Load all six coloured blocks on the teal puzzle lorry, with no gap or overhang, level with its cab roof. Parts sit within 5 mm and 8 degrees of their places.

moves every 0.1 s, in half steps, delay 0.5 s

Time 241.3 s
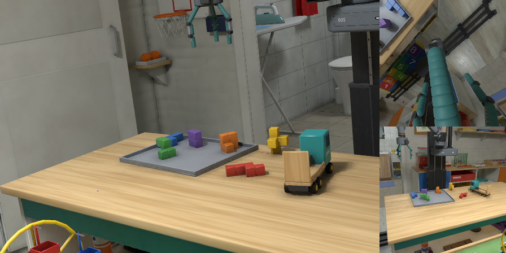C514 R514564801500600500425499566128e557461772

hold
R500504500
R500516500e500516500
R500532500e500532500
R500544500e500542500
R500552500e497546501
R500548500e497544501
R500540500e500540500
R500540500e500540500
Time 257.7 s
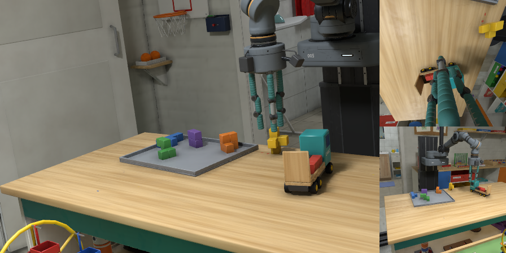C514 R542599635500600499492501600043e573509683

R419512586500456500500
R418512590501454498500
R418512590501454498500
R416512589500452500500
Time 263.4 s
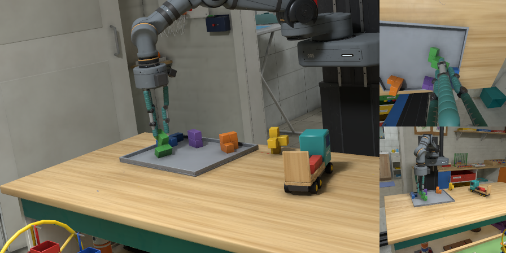C514 R464614718500600501400500499029e516517733

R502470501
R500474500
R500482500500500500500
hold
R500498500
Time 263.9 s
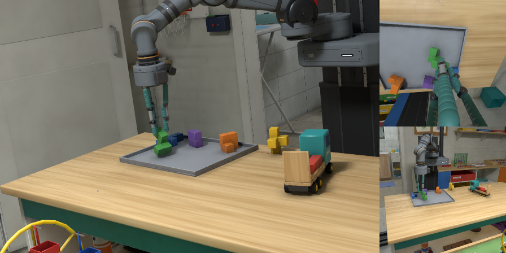C514 R464611718500600500400500499029e517515733

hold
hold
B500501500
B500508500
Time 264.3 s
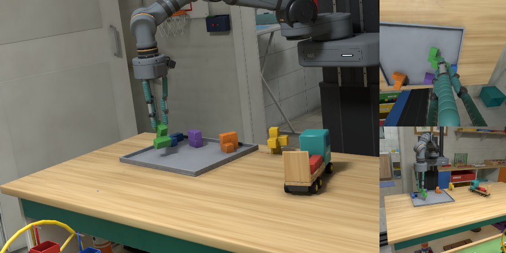C514 R464607719500600500400500499029e518513734

B500520500
B500535500
B500547500
B500556500
B500560500
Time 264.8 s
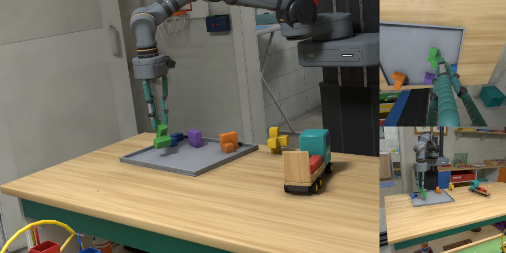C514 R464607718500600500400500499029e518513733

B500560500
B500557500
B500551500
B500541500
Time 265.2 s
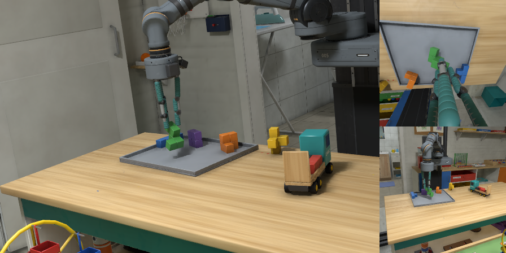C514 R479607705500600500400500499029e532513720

B500528500
B500513500
hold
hold
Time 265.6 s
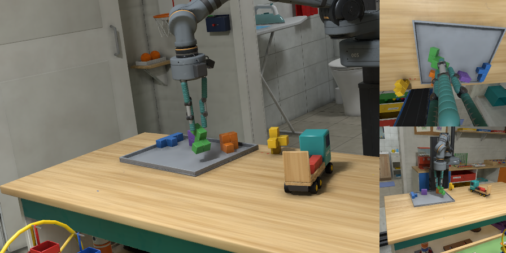C514 R497607689500600501400500499029e551513704

hold
hold
hold
hold
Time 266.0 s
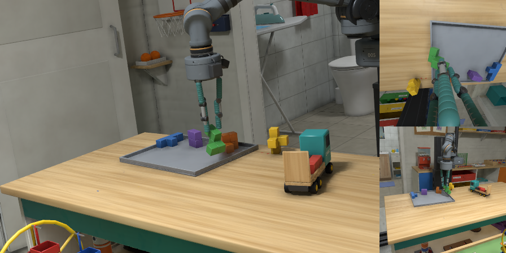C514 R503607684500600501400500499029e557513699

hold
R501490498
R506476494498502499500
R520460475497510497500
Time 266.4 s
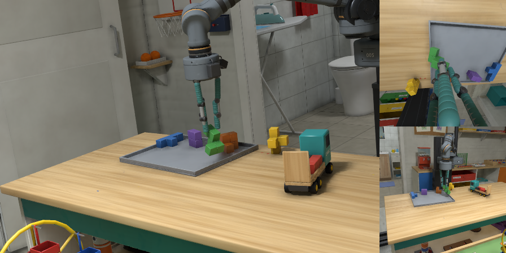C514 R503607684500600501400500499029e556513699

R539450455493520496500
R560458428491528495500
R576472410487536494500
R583484402486540491500
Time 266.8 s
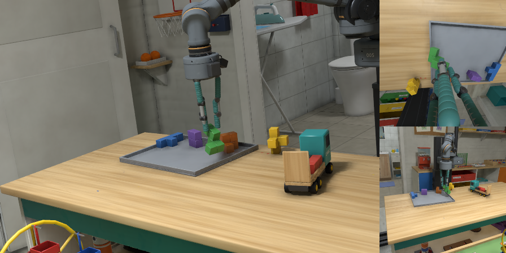C514 R503604683500600500400500499029e557512699

R581492401483540493500
R580498403483540495500
R581500401482540497500
R581498401484540499500
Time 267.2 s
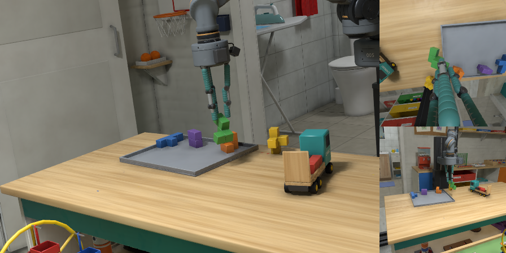C514 R515596669502600492402504519029e566503693

R581498401483540501500
R580502403483540501500e583484456
R579506405484538504500
R577516407486538504500
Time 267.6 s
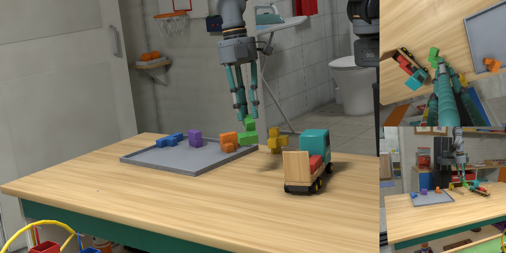C514 R532595648502598479412512547029e579496685

R568526414486534504500
R548536439491524503500
R527538467495514503500
R510526486497506501500
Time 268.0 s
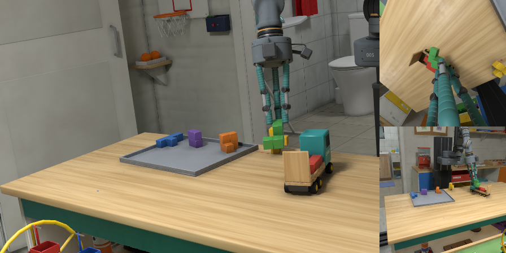C514 R550596627493594468430518569029e596492676

R503512497497502501500
R500504500
R500504500
hold
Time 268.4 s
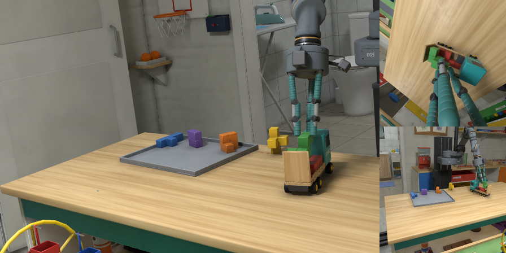C514 R561604613483592463444522580029e606495668

hold
hold
hold
R499500497
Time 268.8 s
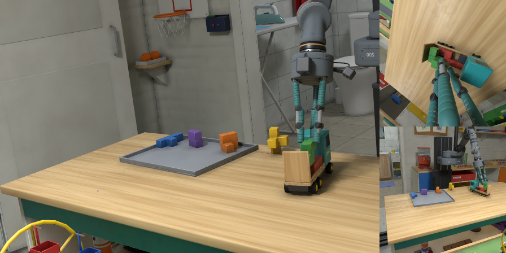C514 R561605613483591463444522580029e607496667

R495500494
R495500494502500501500
R495500494
R497504495
R499508496
R499510497
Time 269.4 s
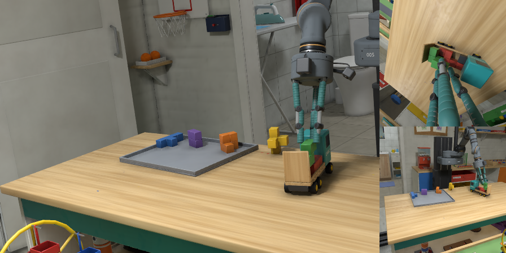C514 R561605613483591463444522580029e606496667

R500510500
R500510500
R500510500
R500512500
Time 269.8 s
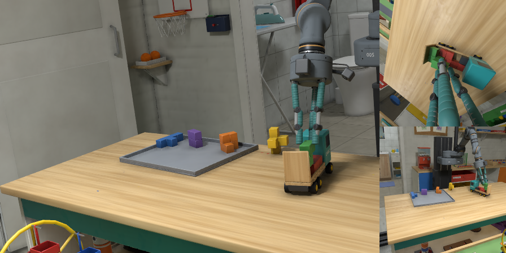C514 R560606612483591464444521580029e606497666

R500510500
R500510500
R500510500
R500512500
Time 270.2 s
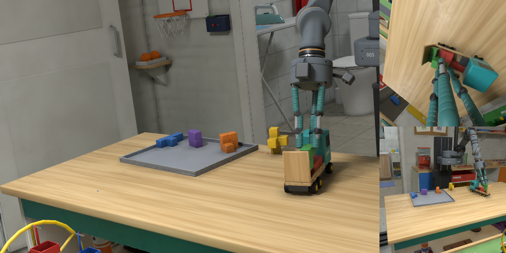C514 R560608612483591463444521580029e605499665

R500510500
R498508499
hold
R500504500
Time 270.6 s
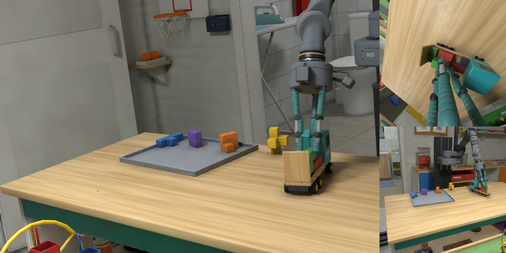C514 R560610612483591463444521580029e604500664

hold
hold
R500500500
hold
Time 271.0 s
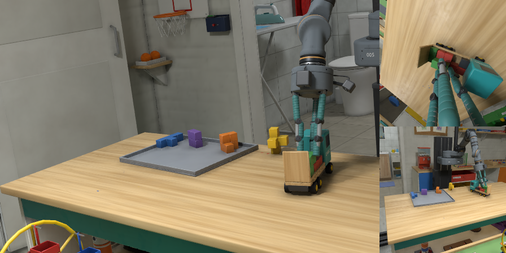C514 R560612612483591463444521580029e604502664

hold
hold
R500500500500500500514
R500500500500500500510
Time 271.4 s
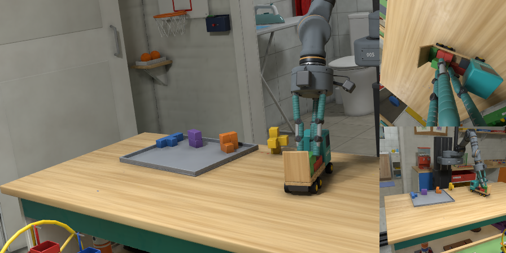C514 R560612612482591463444522580029e604501664

hold
hold
hold
R500496500
R500490500
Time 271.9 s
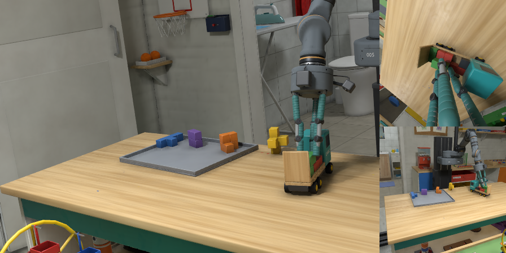C514 R560612612482591463444521580031e604501664

R500478500
R498468499
R498470499
R500480500
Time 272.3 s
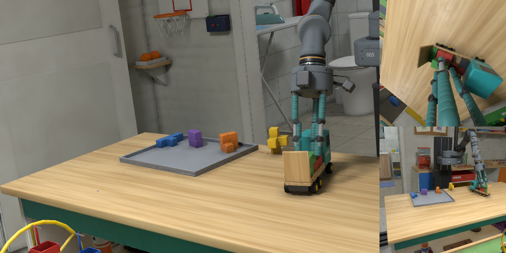C514 R560612612482591463444521580039e604501664

hold
R500496500
hold
R500500500
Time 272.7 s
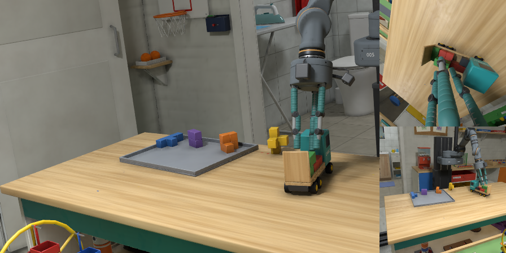C514 R560606612482591463444521580039e605497665

R500500500501500498538
R500490500
R497474501500502500500
R491444514500510500500
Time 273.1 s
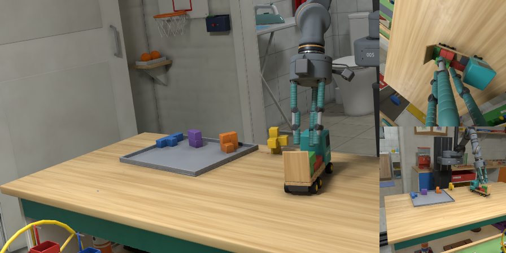C514 R560605612482591463444521580039e606497666

R482418530503520499500
R466426563506538495500
R449450591508556494500
R437476608509570492500
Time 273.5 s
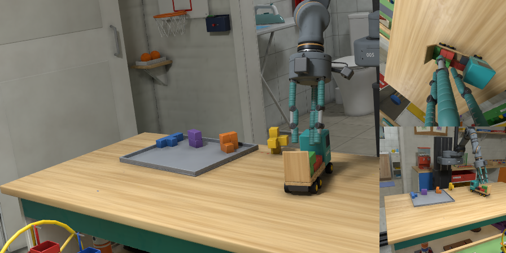C514 R560602612483592464445522581055e606495667

R435492616509576490500
R434502620509578490500
R433502622507578490500
R433502622505578489500
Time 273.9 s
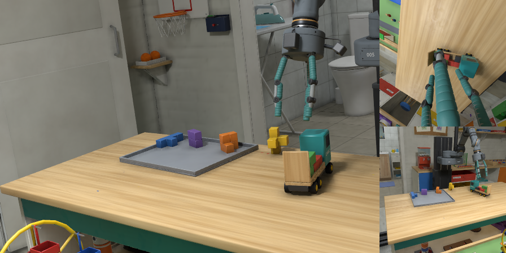C514 R553588624476593472468520593077e610487674

R435502622504576489500
R436502620502576488500
R436502618500576487500
R439502617499576489500
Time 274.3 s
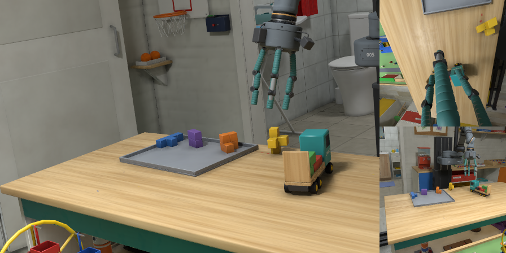C514 R539587649473596491524516596077e604487680

R439502615497576491500
R437500615494576492500
R437500615494574492500
R437502617492574493500
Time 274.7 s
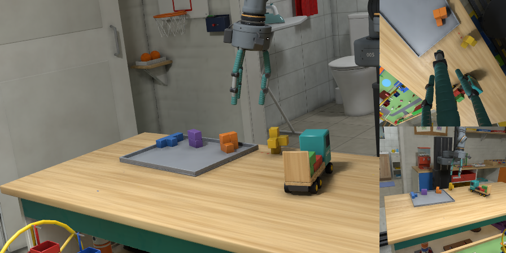C514 R523587678483598506578509561077e590491688

R435504614491576495500
R439514609490572497500
R443528602490566499500
R454560580492552500500
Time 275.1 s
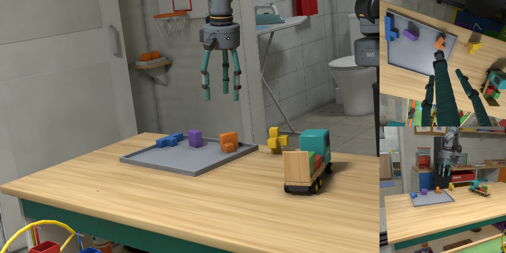C514 R510587702495600508600504509077e573498700

R469590553496536501500
R484600524497518503500
R494588506499506504500
R501560498
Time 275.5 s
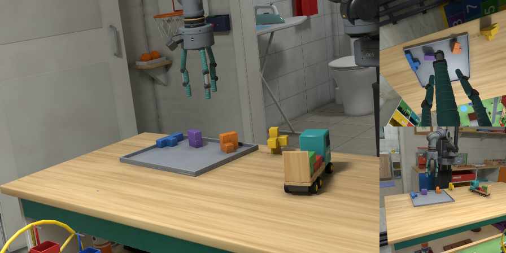C514 R498590723501600503593500462077e556509719

R501532496e500526492
R499512497e502514494
R499506497
R500502500
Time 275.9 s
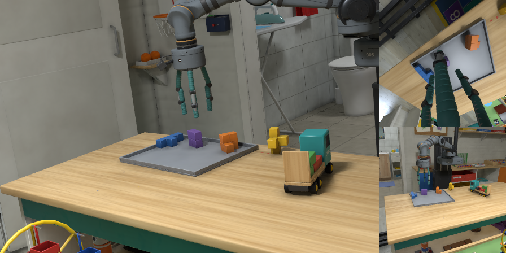C514 R494609730502600500584499446077e550522725

hold
hold
hold
R502510501
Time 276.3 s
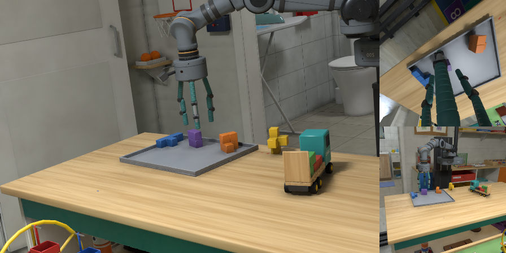C514 R494614730501600500584500446077e550525724

R502522501
R502534501
R500538500
R501528498
R501514498
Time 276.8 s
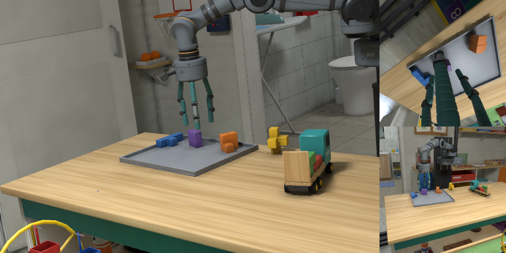C514 R494614730500600500585500447077e550525724

hold
R500502500
hold
hold
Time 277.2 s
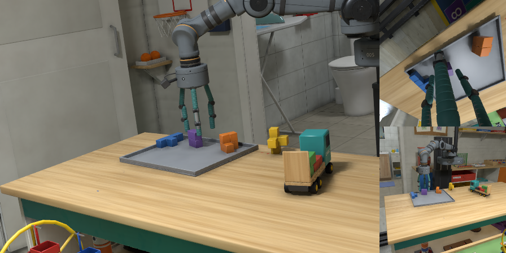C514 R495621730501600500585499447077e550530724

R500500500500500500475
hold
hold
hold
hold
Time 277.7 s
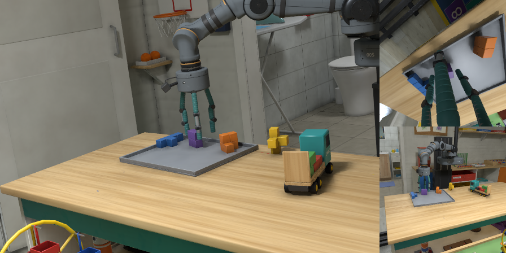C514 R494622730500600500585500447077e550530724

hold
hold
hold
hold
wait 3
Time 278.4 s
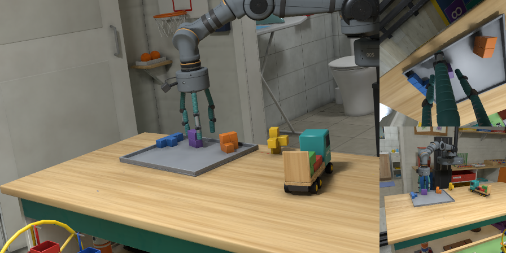C514 R494622730500600500585500447063e550530724

R502498501500500500490
R502494501
R499486502
R499474502
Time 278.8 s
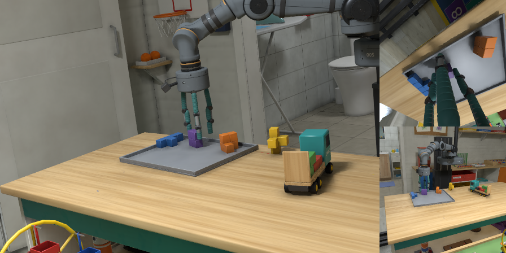C514 R494622730500600500585500447058e550530724

R500466500
R500470500
R500480500
hold
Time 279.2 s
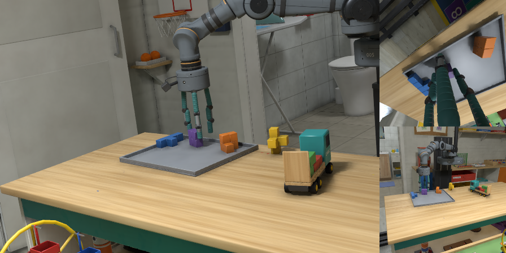C514 R495621730500600500585500447057e550529724

hold
hold
R500484500
R500464500
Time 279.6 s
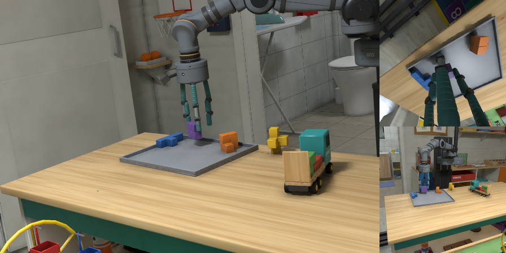C514 R495615730500600500584500446057e551525724

R500430500
R503404499500498500500
R506392494500494500500
R511398485501484498500
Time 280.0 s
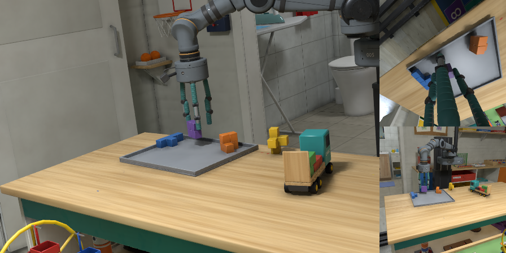C514 R495614730500600500585500447057e551524724

R524426457499460497500
R537458434499436497500
R549482415500420500500
R554494408502414501500
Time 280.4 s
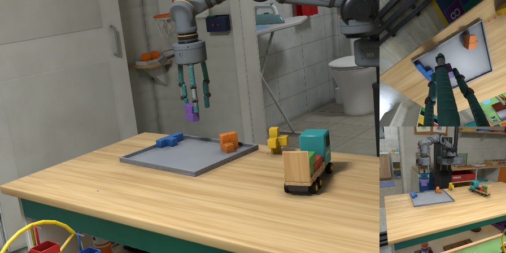C514 R495595730499600500586501448057e554513724

R556500406501410498500
R554500406501410498500
R552500407501410498500
R554498406500410500500
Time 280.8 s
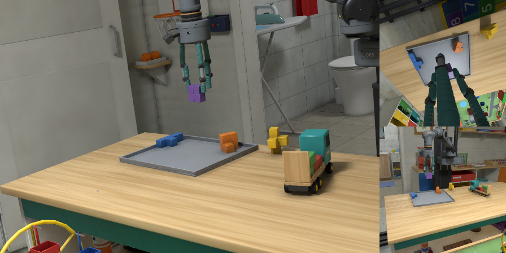C514 R502584717499600500599501488057e561502717

R554498406498410499500
R554500408499412497500
R554500408501412498500
R554500406500410500500
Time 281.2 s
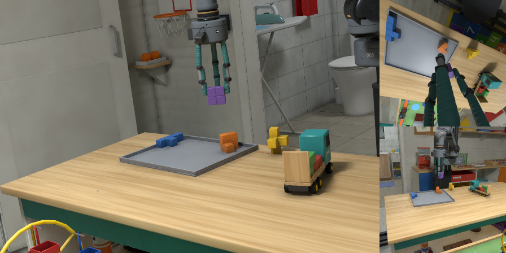C514 R514584697499600501585500553057e571495704

R554498406500410500500
R554498408498410499500e534498452
R552500407498410499500
R552500407500412500500
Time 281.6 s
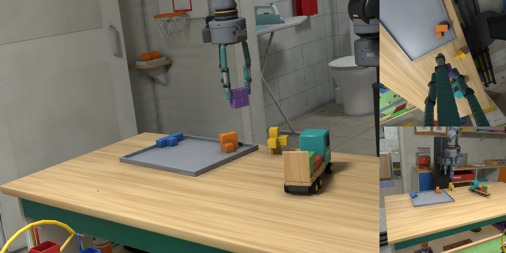C514 R526584677499600500533500594057e579491694

R554500406500410500500
R554500408500410500500
R554500408498410499500
R552500407499412497500
